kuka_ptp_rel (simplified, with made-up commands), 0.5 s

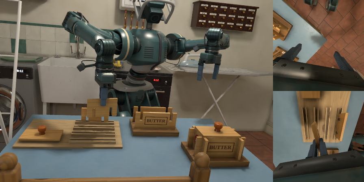R joints -31 112 16 90 -70 73 110, 420 -501 148, 0 0 -100, -97 23 0, 9. L joints 102 19 -89 85 -79 96 -113, 478 46 229, 0 0 -100, 0 100 0, 110. Torso joints 346. Base. Camera 1151 -880 424, -78 57 -26, 57 82 8

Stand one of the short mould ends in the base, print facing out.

R: PTP_REL {A1 -3.27, A2 5.44, A3 8.44, A4 9.98, A5 1.22, A6 0.21, A7 -22.98}
R: GRIP(0.3)
